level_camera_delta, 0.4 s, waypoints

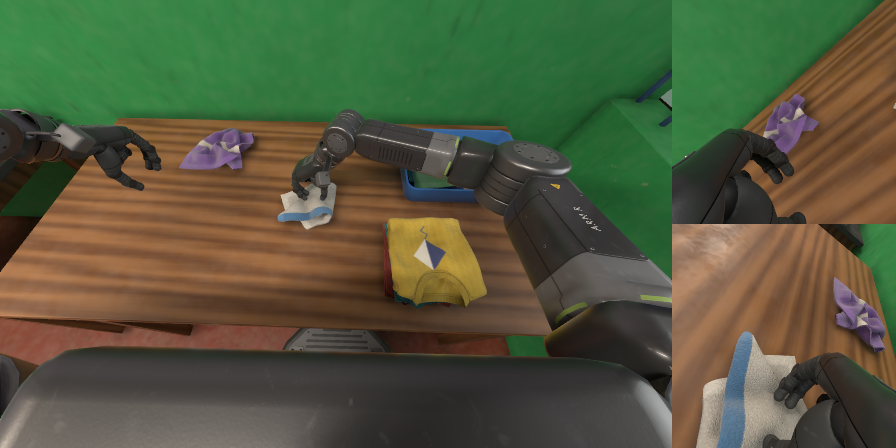R -60 520 392, 13 99 -4, -95 14 27, 34, tips 15 23 124, 24 72 125, 6 72 125, -10 40 66, -21 39 59. L -385 362 326, 0 100 0, -13 0 -99, 37, tips 15 -21 124, 24 -73 125, 6 -73 125, -10 -40 66, -22 -39 60. Base. Camera 567, 0 87 50, 100 0 0

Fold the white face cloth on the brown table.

R501484500501502503501t500499500i500500500m500500500r500500499l500500500 L500500500500500500501t500500500i500500500m500500500r500500500l500500499
